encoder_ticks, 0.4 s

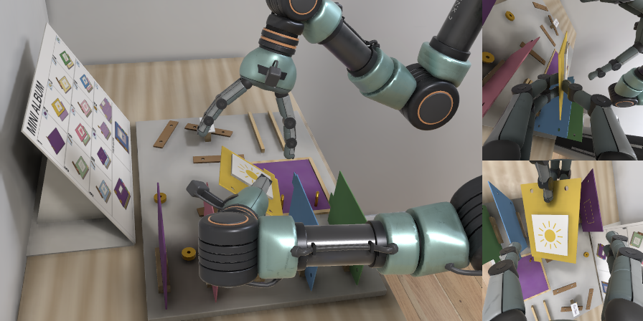R joints 12 -4 120 13 -112 17, 498 -163 1031, 32 27 -91, 94 -20 28, 126, tips 0 -75 146, 12 74 147, -12 74 147. L joints 33 -12 57 55 -102 54, 510 -67 987, -30 -86 -41, -60 -16 78, 0, tips 0 5 145, 12 -8 146, -12 -8 146. Torso joints 811. Base. Camera 669 601 1554, -17 -79 -59, -98 19 3
2184,2007,3419,2196,772,2236,126,0,-75,146,12,74,147,-12,74,147,2419,1916,2700,2679,887,2662,0,0,5,145,12,-8,146,-12,-8,146,811,0,0,2048

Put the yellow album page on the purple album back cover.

2183,2006,3421,2196,770,2236,126,0,-75,146,12,74,147,-12,74,147,2563,1887,2494,2629,892,2825,0,0,-16,132,12,8,138,-12,8,139,811,0,0,2048
